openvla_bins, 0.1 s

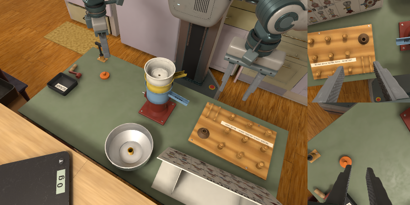R -198 -213 804, -1 58 81, 27 78 -56, 32. L 252 -36 606, -1 58 81, -87 -41 28, 63. Base. Camera 716, 2 -58 -82

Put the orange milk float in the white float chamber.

120 133 144 128 128 128 63 128 128 128 128 128 128 125 128 128 128
